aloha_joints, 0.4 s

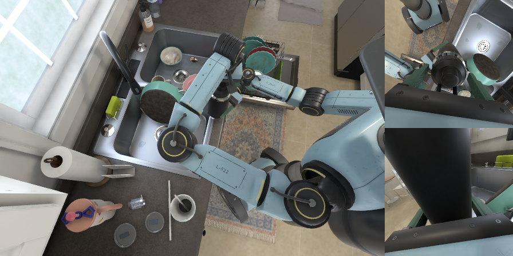R joints 34 -9 -29 54 -93 73 -88, 437 165 1004, -21 96 -21, 98 21 0, 85. L joints 85 36 -75 103 -91 102 -148, 444 152 1178, 1 -1 -100, 56 83 0, 93. Torso joints 436. Camera 161 431 1833, 29 -15 -95, -52 -85 -3
[1.490, 0.633, -1.305, 1.798, -1.595, 1.784, -2.578, 0.84, 0.594, -0.157, -0.515, 0.945, -1.615, 1.278, -1.541, 0.77, 0.436]

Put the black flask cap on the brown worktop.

[1.488, 0.633, -1.306, 1.799, -1.594, 1.781, -2.838, 0.47, 0.593, -0.156, -0.515, 0.951, -1.614, 1.278, -1.537, 0.68, 0.436]
